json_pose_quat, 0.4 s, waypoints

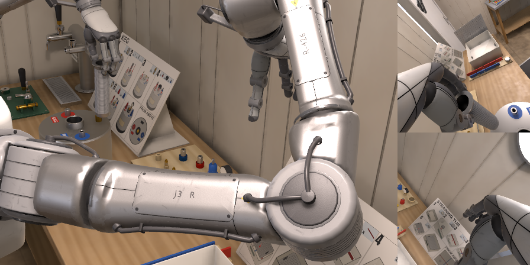R 499 -332 538, 0 0 -100, 100 0 0, 104, tips 9 -10 133, 25 112 135, 7 113 135, -11 113 131. L 613 287 388, 1 0 -100, 8 100 0, 32, tips 15 -26 134, 25 -75 135, 7 -74 136, -11 -46 62. Base. Camera -278 -866 980, 65 59 -48, 68 -73 3
{"right": {"position": [0.499, -0.332, 0.538], "rotation": [0.001, -0.707, -0.707, 0.000], "gripper": 0.104, "thumb": [0.009, -0.010, 0.133], "index": [0.025, 0.112, 0.135], "middle": [0.007, 0.113, 0.135], "ring": [-0.011, 0.113, 0.131]}, "left": {"position": [0.613, 0.287, 0.388], "rotation": [0.006, 0.038, 0.999, 0.001], "gripper": 0.032, "thumb": [0.015, -0.026, 0.134], "index": [0.025, -0.075, 0.135], "middle": [0.007, -0.074, 0.136], "ring": [-0.011, -0.046, 0.062]}, "base": [0.000, 0.000, 0.000]}

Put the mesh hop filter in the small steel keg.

{"right": {"position": [0.499, -0.331, 0.539]}, "left": {"position": [0.569, 0.348, 0.394], "rotation": [-0.001, 0.140, 0.990, 0.001], "gripper": 0.018, "thumb": [0.015, -0.033, 0.133], "index": [0.025, -0.073, 0.135], "middle": [0.007, -0.071, 0.134]}}
